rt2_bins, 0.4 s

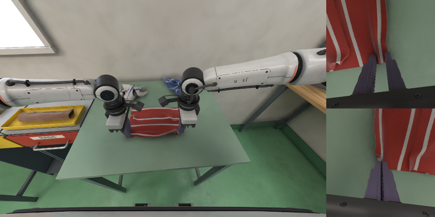R 410 -83 881, 0 0 -100, 100 2 0, 2. L 403 159 864, 0 0 -100, -100 -1 0, 19. Base. Head 0 48. Camera 148 0 1316, 67 0 -74, 0 -100 0

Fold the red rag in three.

0 128 128 128 128 128 128 255 131 128 128 127 129 128 244 128 128 128 128 128
